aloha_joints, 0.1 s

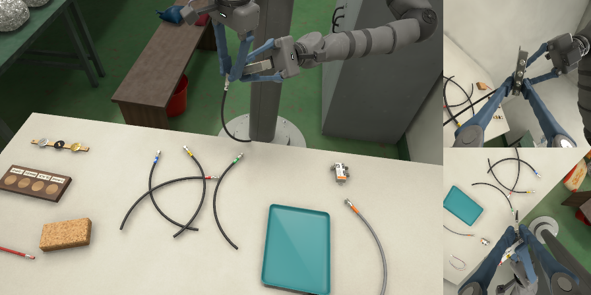R joints 93 8 -70 55 130 -139 -43, 661 -73 299, 4 -4 -100, -64 -76 0, 10. L joints 54 33 -75 106 -48 -35 -6, 635 -43 287, 73 -63 25, -55 -33 77, 16. Camera 1228 13 753, -61 -13 -78, -16 99 -4
[0.935, 0.573, -1.314, 1.847, -0.840, -0.608, -0.101, 0.13, 1.627, 0.148, -1.221, 0.952, 2.276, -2.428, -0.744, 0.08]

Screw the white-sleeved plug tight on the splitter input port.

[0.934, 0.571, -1.313, 1.846, -0.842, -0.610, -0.100, 0.00, 1.627, 0.149, -1.221, 0.952, 2.276, -2.427, -0.743, 0.20]
